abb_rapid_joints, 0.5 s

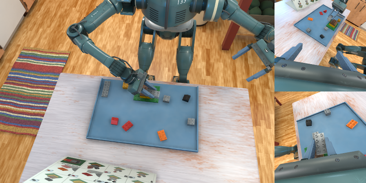R joints 78 41 -82 100 -75 49 -34, 488 -21 857, 10 74 -67, 99 -13 0, 30. L joints 12 61 28 111 -70 99 -36, 380 348 977, 33 -69 -64, -90 -44 1, 110. Torso joints 263. Base. Camera 974 49 1735, -48 -14 -87, -18 98 -6
T_ROB_R: MoveAbsJ [78.1,41.1,-82.0,99.8,-74.6,49.0,-33.6], vmax, fine, tool0;
T_ROB_R: g_MoveTo 30.2;
T_ROB_L: MoveAbsJ [11.8,60.5,28.1,111.0,-69.6,99.4,-35.6], vmax, fine, tool0;
T_ROB_L: g_MoveTo 110.0;
Set_torso [263.2];
Set_base [0.0,0.0,0.0];

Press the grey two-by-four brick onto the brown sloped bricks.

T_ROB_R: MoveAbsJ [75.7,48.1,-80.9,104.1,-66.4,53.8,-47.0], vmax, fine, tool0;
T_ROB_R: g_MoveTo 0.0;
T_ROB_L: MoveAbsJ [11.9,60.7,28.0,111.0,-69.5,99.4,-35.5], vmax, fine, tool0;
Set_torso [262.4];
Set_base [0.1,0.0,0.0];
